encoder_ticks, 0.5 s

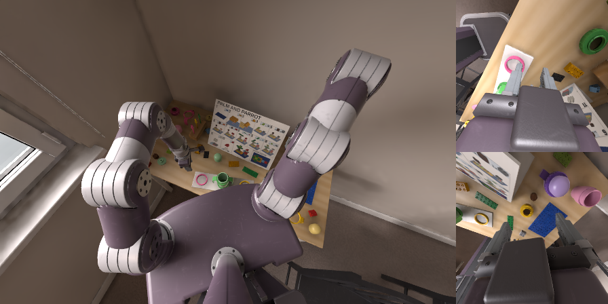R joints 52 27 29 102 0 22 -52, 282 -471 243, 0 0 -100, 0 -100 0, 94. L joints -20 44 37 87 3 12 94, 397 62 123, -1 -1 -100, 97 -23 -1, 40. Torso joints 829. Base. Camera 3 -23 936, 44 -15 -89, -32 -95 0
2639,2353,2378,3207,2049,2302,1456,94,1820,2552,2469,3042,2085,2181,3114,40,829,0,0,2048

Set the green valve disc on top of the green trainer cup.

2640,2353,2378,3207,2048,2302,1456,94,2027,2731,2378,2838,2049,2295,2762,40,829,0,0,2048
